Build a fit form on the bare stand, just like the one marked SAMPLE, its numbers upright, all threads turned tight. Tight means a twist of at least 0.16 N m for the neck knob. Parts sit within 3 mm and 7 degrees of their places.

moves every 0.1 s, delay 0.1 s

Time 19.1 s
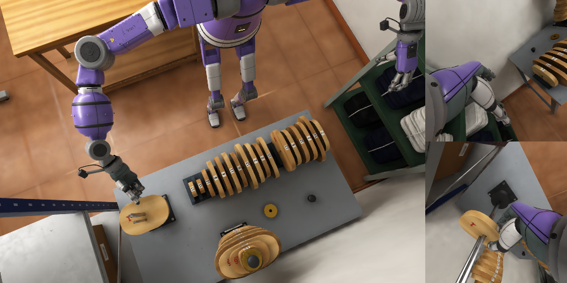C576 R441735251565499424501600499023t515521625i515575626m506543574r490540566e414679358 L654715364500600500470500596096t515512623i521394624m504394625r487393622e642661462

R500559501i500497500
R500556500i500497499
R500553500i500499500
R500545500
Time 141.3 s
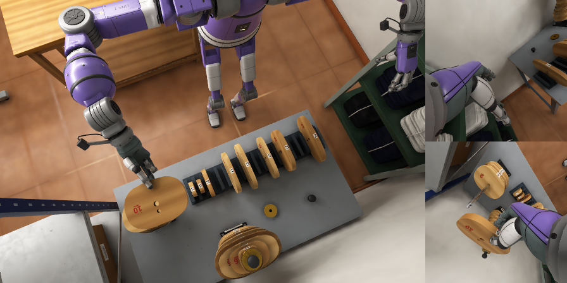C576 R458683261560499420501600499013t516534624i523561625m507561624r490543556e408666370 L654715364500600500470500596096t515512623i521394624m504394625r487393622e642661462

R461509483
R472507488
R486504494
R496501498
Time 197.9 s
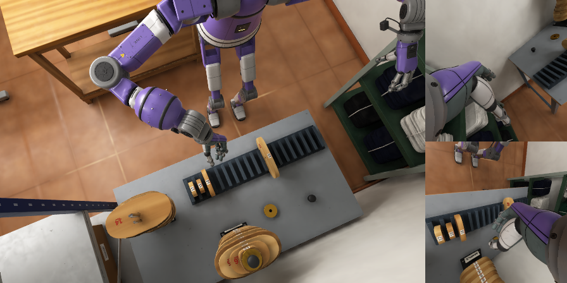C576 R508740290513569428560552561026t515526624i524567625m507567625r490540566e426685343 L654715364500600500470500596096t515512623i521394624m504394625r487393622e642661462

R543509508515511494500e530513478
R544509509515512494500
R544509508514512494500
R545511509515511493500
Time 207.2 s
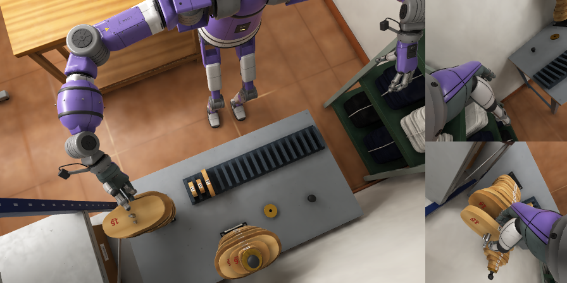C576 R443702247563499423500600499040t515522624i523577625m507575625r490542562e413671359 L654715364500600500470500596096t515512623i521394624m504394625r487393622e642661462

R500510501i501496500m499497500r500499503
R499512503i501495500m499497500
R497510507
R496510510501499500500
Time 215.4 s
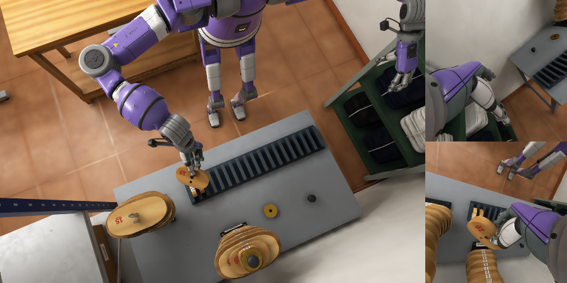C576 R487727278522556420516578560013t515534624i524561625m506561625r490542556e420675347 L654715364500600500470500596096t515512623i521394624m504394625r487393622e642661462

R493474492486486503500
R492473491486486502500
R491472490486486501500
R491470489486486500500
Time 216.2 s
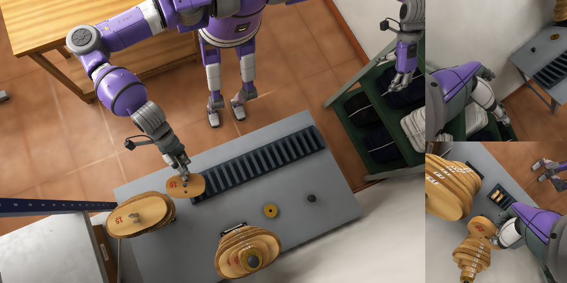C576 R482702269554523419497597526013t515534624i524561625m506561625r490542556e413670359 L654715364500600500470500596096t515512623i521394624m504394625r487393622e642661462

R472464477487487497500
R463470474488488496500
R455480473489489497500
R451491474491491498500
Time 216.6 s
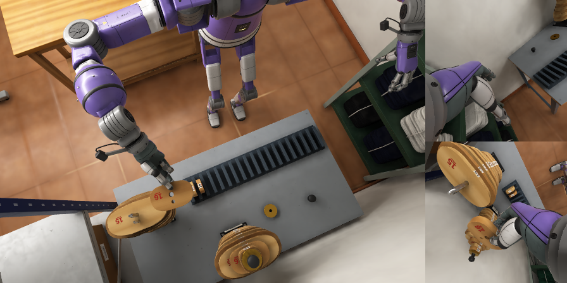C576 R471687260569506428498600507013t515534624i524561625m506561625r490542556e412669361 L655715364500600500470500596096t515512623i521394624m504394625r487393622e642661462

R449502475494494498500
R450509476
R458511481
R469509487
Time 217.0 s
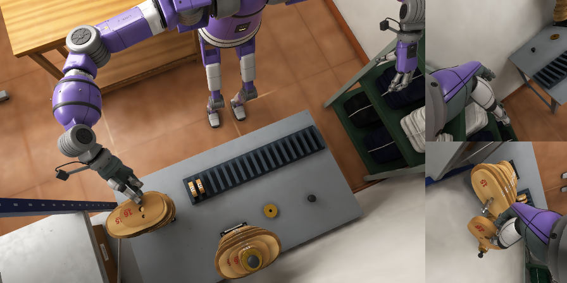C576 R451686250576498435501600499013t515534624i524561625m506561625r490542556e414670357 L654715364500600500470500596096t515512623i521394624m504394625r487393622e642661462

R482506493
Re501497497
R499500499t501523492m499487494r500501500
hold
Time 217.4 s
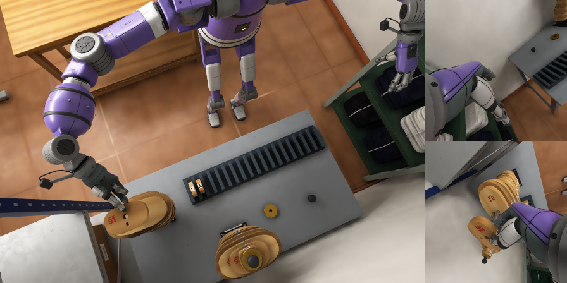C576 R443689246576498435501600499013t515534624i524561625m506561625r490542556e416671353 L654715364500600500470500596096t515512623i521394624m504394625r487393622e642661462

hold
R500504501501501501500
R500508501502502502500
R501512501502502502500
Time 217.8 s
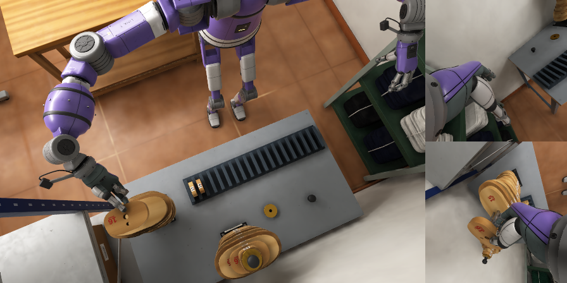C576 R443689246575499434500600499013t515533624i523561625m506561625r490543556e416671353 L654715364500600500470500596096t515512623i521394624m504394625r487393622e642661462

R501513500
R500515500
R500515500
R500515500
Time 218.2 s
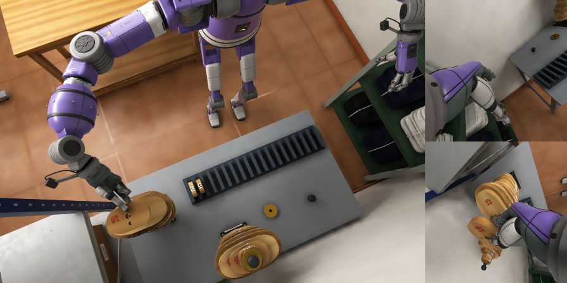C576 R443694246574501433499600501013t515533624i523561625m506561625r490543556e416671354 L654715364500600500470500596096t515512623i521394624m504394625r487393622e642661462

R500515500t501518494i499491497m500490496
R500513500t500506498i500497499m500497499
R500511500t500499500i500501500m500501500
R500506500t500499500m500501500
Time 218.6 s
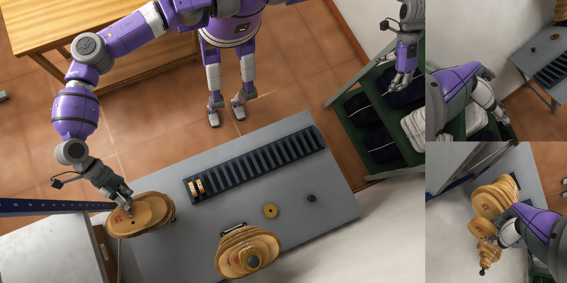C576 R443700246574501433499600501014t514533625i524561625m506561625r490543556e416673354 L654715364500600500470500596096t515512623i521394624m504394625r487393622e642661462

Rt500499500i500502500m500502500
Rt500498500i500502500m500502500
Rt500494500i500506500m500506500r500499502
Rt500492500i500510500m500509500r500499505
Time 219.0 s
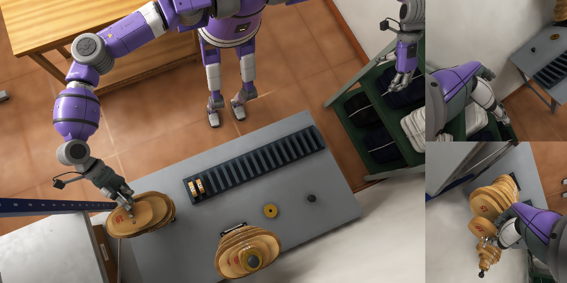C576 R443702246574501433499600501018t514531625i524564625m506563625r490543556e416673354 L654715364500600500470500596096t515512623i521394624m504394625r487393622e642661462

Ri500508500m500510500r500497506
R499502502i500503500m501510500r500498506
R497505506i500498500m501510500r500499505
R496508509t501500500m501509501
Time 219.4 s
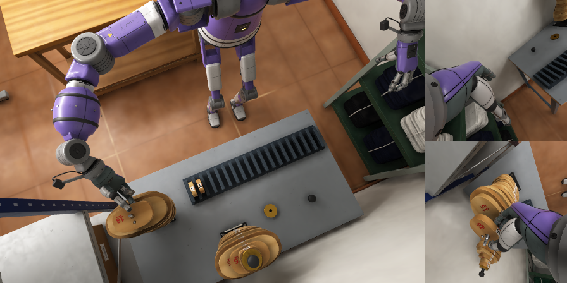C576 R443701247574501433499600500033t514523625i524573625m506568624r490540562e416673354 L655715364500600500470500596096t515512623i521394624m504394625r487393622e642661462

R495509511m501509501r500500502
R495509511m500509502
R495509510m500510502
R495504512501500499500m500501501
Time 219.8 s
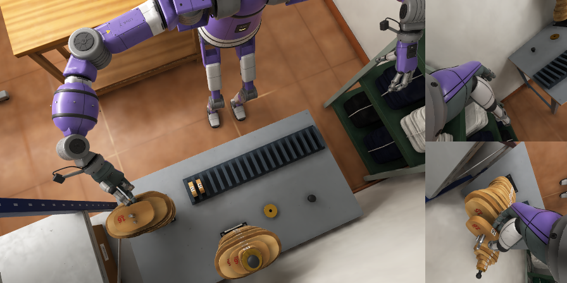C576 R441704251574502433499600501035t515523625i524571625m507575625r490540566e413672358 L654715364500600500470500596096t515512623i521394624m504394625r487393622e642661462

R494501517502501498500m500500501
R496500523505504497500t500504500m500494500
R501504526510508495500i500501500
R508509525514510494500m500494499
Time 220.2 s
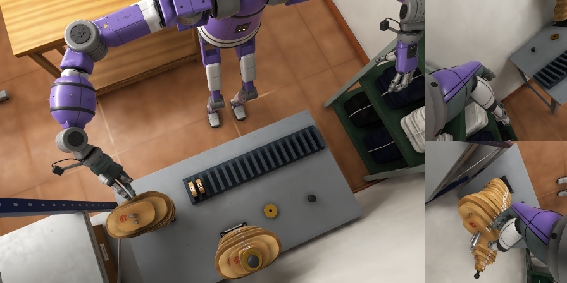C576 R439705257572502431501600504034t515524625i524570625m506575626r490540566e410670364 L654715364500600500470500596096t515512623i521394624m504394625r487393622e642661462

R514514519515510493500m500494500
R518517515515510493500t500506498i500497499m500497499
R518517513515511493500t500500499i500498500m500499500
R518517512515511493500t500502499i500499500m500498499
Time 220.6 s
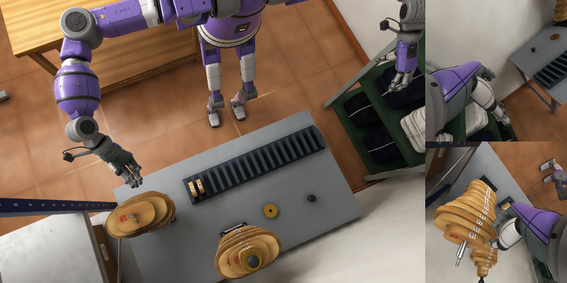C576 R443711265562511422512596523027t515528624i524571625m506568625r490540566e408667371 L655715364500600500470500596096t515512623i521394624m504394625r487393622e642661462

R518517512515511493500t501510498i499496500m500494499r500500498
R517517510515510493500t502520494i499492498m499490497r500500497
R517517510515510493500t502521492i499490497m499490496r500500497
R517518509515511493500t499488503i501501501m500505502r500500502
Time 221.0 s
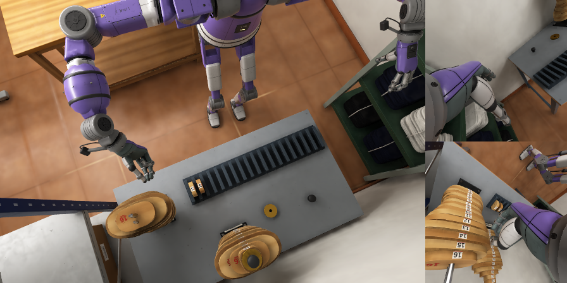C576 R450718270551523417526588540010t516539621i523565624m506562624r490540564e408667371 L654715364500600500470500596096t515512623i521394624m504394625r487393622e642661462

R517518508515511493500i501505502
R517518507515511493500
R516518506515511493500
R516519505515511493500
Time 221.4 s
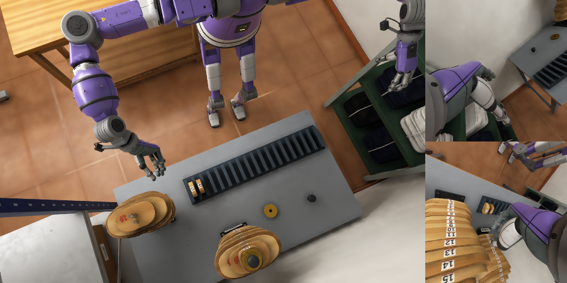C576 R457726274540536416541574552023t515529624i524566625m506566625r490540566e409668368 L654715364500600500470500596096t515512623i521394624m504394625r487393622e642661462

R515519504515511493500
R515519502514511493500
R515520501515511493500
R515521501515511493500
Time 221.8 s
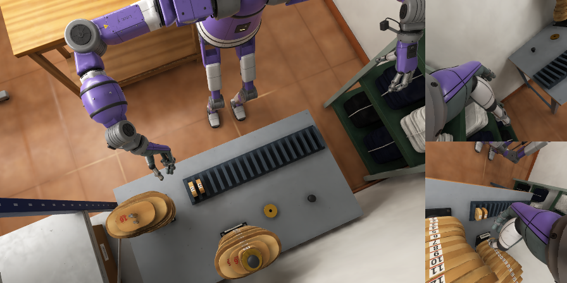C576 R463734276531550419557558558025t515527624i524567625m506567626r490540566e411672364 L654715364500600500470500596096t515512623i521394624m504394625r487393622e642661462

R514521500515511494500
R514521499515511494500
R514522497515511493500
R513522496514511493500
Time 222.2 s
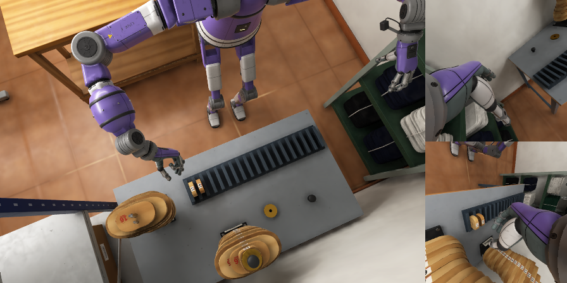C576 R468743276524565428571539559025t515527624i524567625m506567626r490540566e414677358 L654715364500600500470500596096t515512623i521394624m504394625r487393622e642661462

R513523496514511493500e512511483
R513524495515511493500
R513523494514511493500
R513525494515511493500
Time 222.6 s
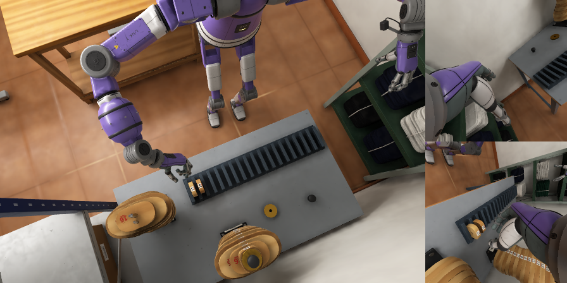C576 R474753275521576439582520553025t515527624i524567625m506567626r490540566e419682351 L654715364500600500470500596096t515512623i521394624m504394625r487393622e642661462

R512524493514511493500
R510522493511508495500
R507520493507505497500
R504514494503503499500
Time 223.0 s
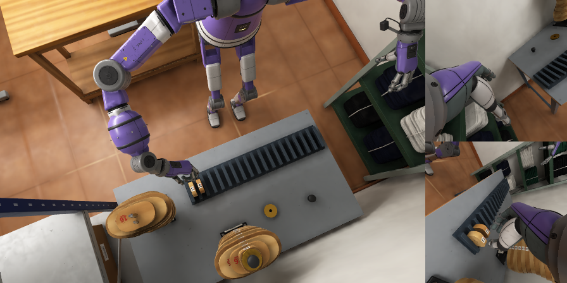C576 R479764273520585452590502543025t515527624i524567625m506567626r490540566e426689344 L654715364500600500470500596096t515512623i521394624m504394625r487393622e642661462

R502507497
hold
R499500500500500500500
hold
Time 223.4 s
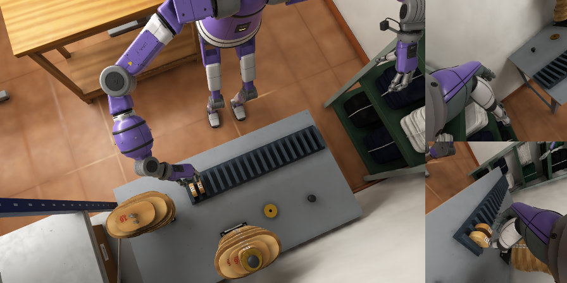C576 R480767271520587454591500540025t515527624i524567625m506567626r490540566e429692342 L654715364500600500470500596096t515512623i521394624m504394625r487393622e642661462

hold
R500504502
R499509504
R499514502
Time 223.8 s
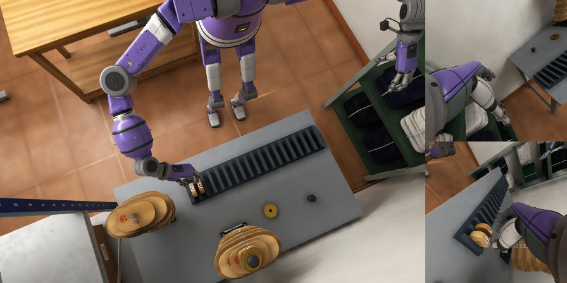C576 R480767271520587454591500540025t515527624i524567625m506567626r490540566e429692342 L654715364500600500470500596096t515512623i521394624m504394625r487393622e642661462

R500516499
R503518495
R504518492
R504516492
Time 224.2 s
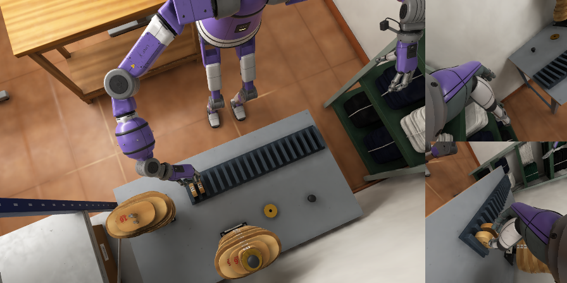C576 R480774271520587454591500540025t515527624i524567625m506567626r490540566e432696341 L654715364500600500470500596096t515512623i521394624m504394625r487393622e642661462

R502513494t500503500i500498500m500497500
R502510495t500505500i500496500m500495500
R502508497t500505500i500496500m500496500
Rt500505500i500496500m501497501
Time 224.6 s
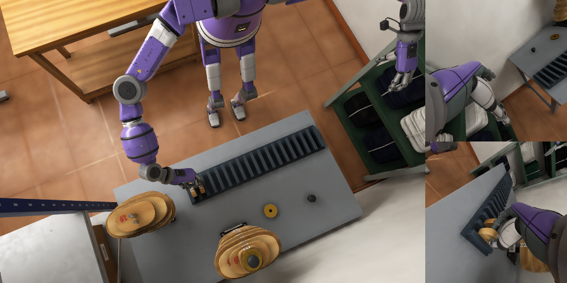C576 R481779268521586454592500540019t515529624i524564625m506561624r490540566e437700339 L654715364500600500470500596096t515512623i521394624m504394625r487393622e642661462

R501506499t500499500i500497501m501503501
Ri500496501
Rt500507498i499499499m500499500
Rt501518495i499496497m500496499r500500498
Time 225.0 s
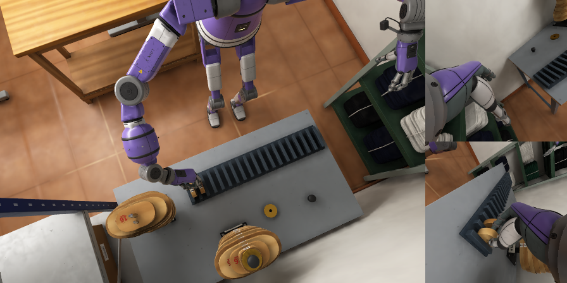C576 R481779268521586454591499541017t515528625i524560626m506559624r490540566e438700339 L654715364500600500470500596096t515512623i521394624m504394625r487393622e642661462

R500505500t502527491i498492496m500492498r500500497
R499498502t503528490i498489496m500490496r500500497
R498488505t503526490r500500497
R497474509499498503500m499489495r500500497
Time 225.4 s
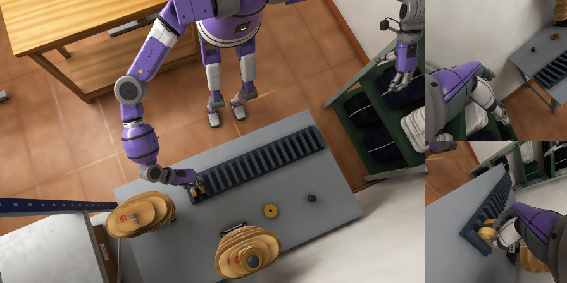C576 R481779268521586454591499540013t515532624i523560625m506559624r490540563e437700339 L654715364500600500470500596096t515512623i521394624m504394625r487393622e642661462

R495462512497495505500t501518494i499492497m499492496r500500497
R495465512496491508500t501517494r500500497
R497473509495488511500t501518494i499491497m499491497r500501497
R498478506494486512500t501517494m499492497
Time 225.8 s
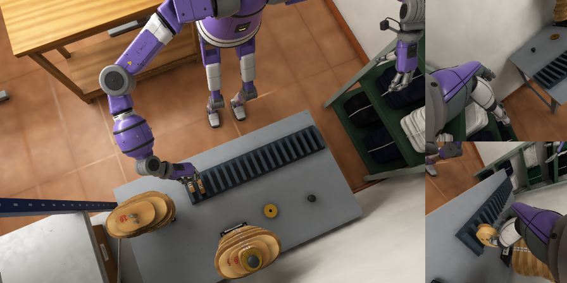C576 R479767273518586452588507546013t516533624i523561625m506560624r490540559e428690343 L654715364500600500470500596096t515512623i521394624m504394625r487393622e642661462

R498481505493485511500r500501498
R498483505492485511500m500491496r500501498
R498482505491486511500
R498481504491486510500
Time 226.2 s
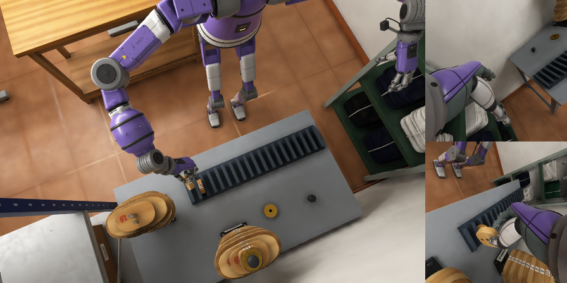C576 R478758275514583447574527562013t516533624i524561625m506560625r490542556e425684344 L654715364500600500470500596096t515512623i521394624m504394625r487393622e642661462

R497479504491486510500
R497478503490486509500
R497478503490486509500
R497479502489486508500
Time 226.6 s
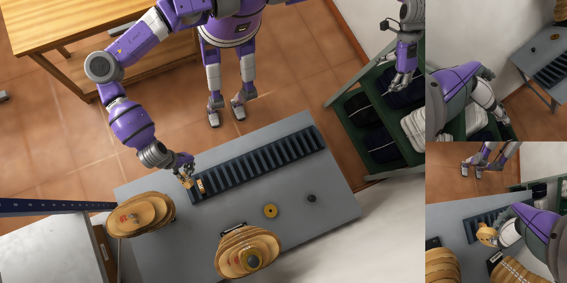C576 R477749276515577438556545569013t516532624i524561625m506560625r490542556e422680346 L654715364500600500470500596096t515512623i521394624m504394625r487393622e642661462

R497478501488486507500
R496478501488486507500
R496477500488486507500
R496476499488486506500
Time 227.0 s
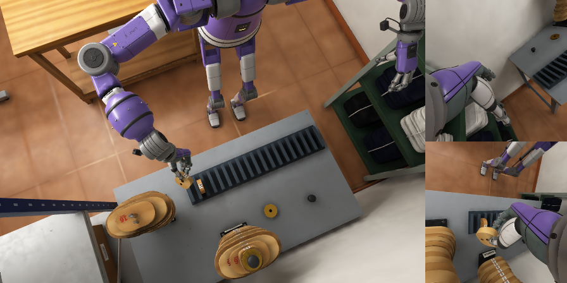C576 R476740276520568429536562570013t516532624i524561625m506560625r490542556e419676350 L654715364500600500470500596096t515512623i521394624m504394625r487393622e642661462

R496476498488486505500
R496475497487486504500
R496475496487486503500
R496474494487486503500
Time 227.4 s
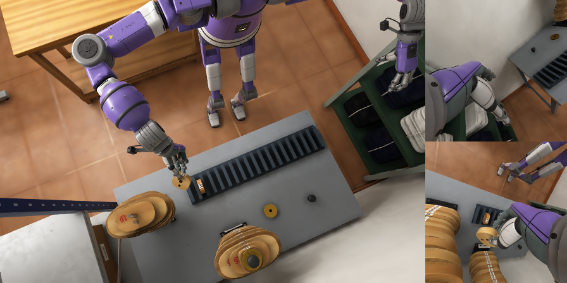C576 R475729275531556423517576562013t516532624i524561625m506560625r490542556e415673355 L654715364500600500470500596096t515512623i521394624m504394625r487393622e642661462

R495473493486486502500
R496472491486486501500
R496471490486486501500
R495468487486486500500
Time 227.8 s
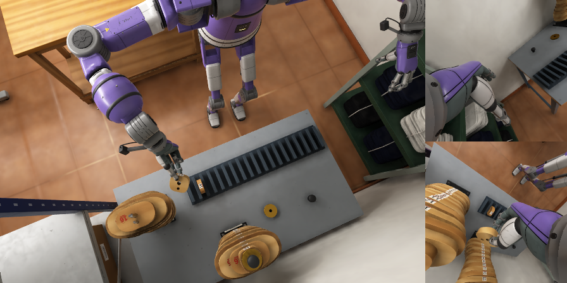C576 R474718273545542421503587548013t516532624i524561625m506560625r490542556e413671359 L654715364500600500470500596096t515512623i521394624m504394625r487393622e642661462

R494467485486486500500
R492465482486486499500
R489464480486486498500t500518494m499490495r500501500
R482463475486486497500t500517495m499491496
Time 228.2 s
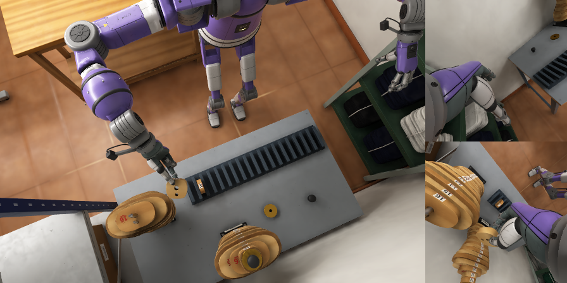C576 R472703267561526425496595530013t516532624i524561625m506560625r490542556e412669361 L654715364500600500470500596096t515512623i521394624m504394625r487393622e642661462

R474466472487487497500t500519493m500490495
R465473470489488497500t501522492i499490496m500489495
R457482469490489497500t502525490i498489496m500488494e511500479
R452494470492492498500t502524491e514500476
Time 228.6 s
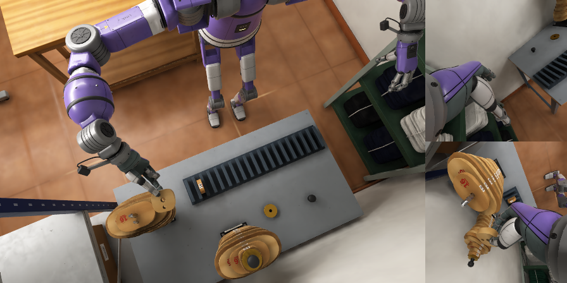C576 R463689256575511435496599512013t515532624i524560625m506560624r490543556e414669357 L654715364500600500470500596096t515512623i521394624m504394625r487393622e642661462

R451502474494495498500
R460507481
R472507488
R485505494
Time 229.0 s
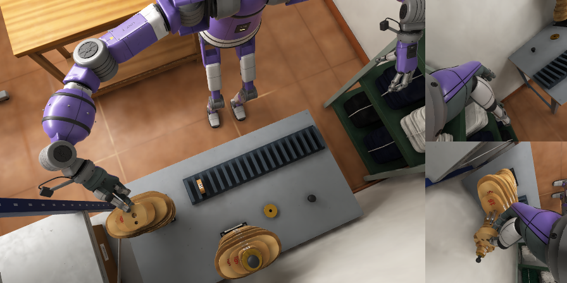C576 R444688245581503442499600504013t515532624i523560625m507559624r490543556e421670346 L654715364500600500470500596096t515512623i521394624m504394625r487393622e642661462

Rt501521492i499491497m498489495
R499500499t501517495i499493498m499491496
Rm499491496
hold
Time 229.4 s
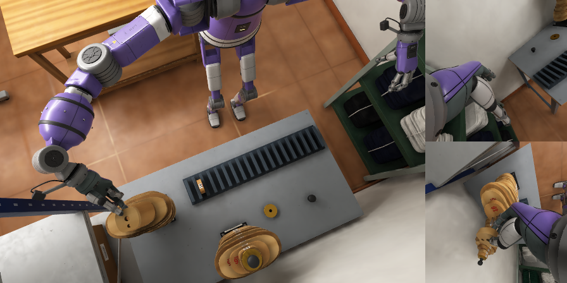C576 R441689244581503441499600504013t515532624i523561625m506560624r490543556e423670343 L654715364500600500470500596096t515512623i521394624m504394625r487393622e642661462

R500501500
R498504502499498500500
R497508503498495500500
R497513502
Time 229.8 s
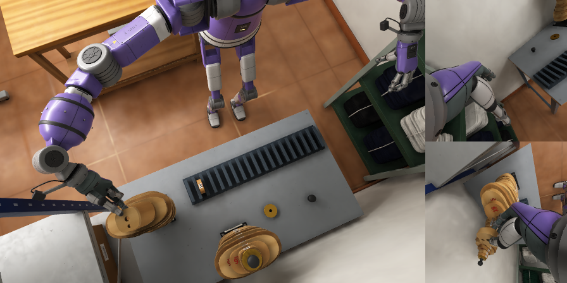C576 R440689244581503442499600503013t515532625i523561625m506559624r490543556e423670343 L655715364500600500470500596096t515512623i521394624m504394625r487393622e642661462

R499517501
R500518500
R500517501t501513496i500494498m500493497
R499514500500500501500t500504499i500498499m500498499
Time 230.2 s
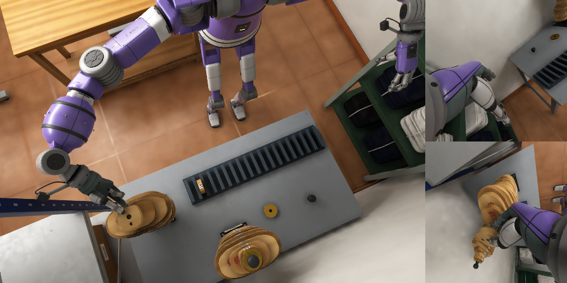C576 R440696244583502445499600502013t515532625i523561625m506559624r490543556e424673343 L654715364500600500470500596096t515512623i521394624m504394625r487393622e642661462

R500511500t500499500i500501500m500501500
R500507500t500499500i499502500m500501500
Rt500499499i500502500m500503500
Rt500499499i500503500m500505500
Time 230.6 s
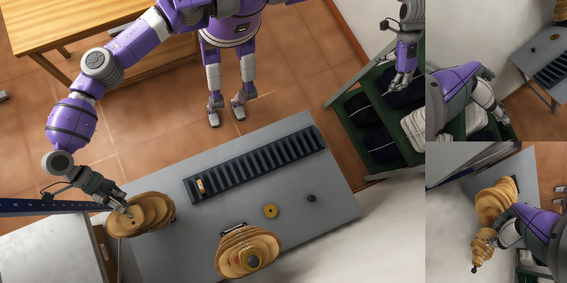C576 R440700245583502445498600501016t515529625i523561625m506559624r490543556e424674343 L654715364500600500470500596096t515512623i521394624m504394625r487393622e642661462

Rt500496499i500505500m500509501r500499502
Rm500512502r500499505
Ri500505501m500514503r500497506
R499504502t499500500i501505501m500514503r500498506
